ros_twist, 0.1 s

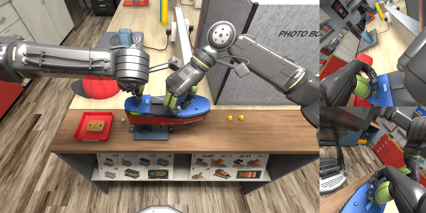R 417 -63 1005, -2 4 -100, -48 87 4, 21, tips 17 30 124, 24 66 125, 6 66 125, -10 41 65, -21 39 59. L 468 74 1005, 3 1 -100, -95 -32 -3, 24, tips 15 -27 124, 24 -66 125, 6 -66 125, -10 -40 66, -21 -39 59. Base. Head 0 50. Camera 101 -1 1387, 64 0 -77, 0 -100 0

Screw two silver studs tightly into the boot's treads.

right_twist: {linear: {x: -0.008, y: 0.002, z: -0.002}, angular: {x: 0.00, y: 0.00, z: 0.00}}
right_gripper: {position: 0.024}
right_thumb: {thumb_x: 0.000, thumb_y: 0.000, thumb_z: 0.000}
right_index: {index_x: 0.000, index_y: 0.000, index_z: 0.000}
right_middle: {middle_x: 0.000, middle_y: 0.000, middle_z: 0.000}
right_ring: {ring_x: 0.000, ring_y: 0.000, ring_z: 0.000}
right_little: {little_x: 0.000, little_y: 0.000, little_z: 0.000}
left_twist: {linear: {x: -0.008, y: 0.003, z: 0.002}, angular: {x: 0.03, y: -0.02, z: 0.02}}
left_gripper: {position: 0.024}
left_thumb: {thumb_x: 0.000, thumb_y: 0.000, thumb_z: 0.000}
left_index: {index_x: 0.000, index_y: 0.000, index_z: 0.000}
left_middle: {middle_x: 0.000, middle_y: 0.000, middle_z: 0.000}
left_ring: {ring_x: 0.000, ring_y: 0.000, ring_z: 0.000}
left_little: {little_x: 0.000, little_y: 0.000, little_z: 0.000}
cmd_vel: {linear: {x: 0.000, y: 0.000}, angular: {z: 0.00}}
head: {pan: 0.00, tilt: 0.00}
